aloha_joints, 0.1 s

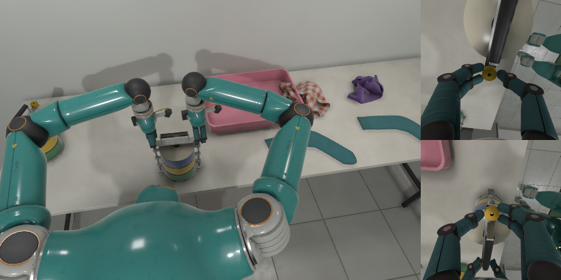R joints 83 54 -60 106 -90 98 61, 437 -144 209, -1 0 -100, -99 -14 1, 23, tips 0 -20 145, 12 19 146, -12 20 146. L joints 93 35 -66 96 90 -95 87, 436 12 210, 1 -1 -100, -99 -15 -1, 22, tips 0 19 145, 12 -20 146, -12 -21 146. Torso joints 481. Base. Camera -156 -99 987, 58 -9 -81, -15 -99 0
[1.619, 0.618, -1.154, 1.670, 1.565, -1.658, 1.527, 0.18, 0.000, 0.019, 0.145, 0.012, -0.020, 0.146, -0.012, -0.021, 0.146, 1.452, 0.942, -1.039, 1.852, -1.564, 1.712, 1.062, 0.18, 0.000, -0.020, 0.145, 0.012, 0.019, 0.146, -0.012, 0.020, 0.146, 0.481, 0.000, 0.000, 0.000]

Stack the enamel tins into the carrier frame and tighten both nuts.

[1.620, 0.618, -1.160, 1.662, 1.571, -1.650, 1.999, 0.17, 0.000, 0.020, 0.146, 0.012, -0.018, 0.147, -0.012, -0.019, 0.147, 1.450, 0.938, -1.040, 1.854, -1.568, 1.712, 0.587, 0.16, 0.000, -0.018, 0.145, 0.012, 0.017, 0.146, -0.012, 0.018, 0.146, 0.481, 0.000, 0.000, 0.000]
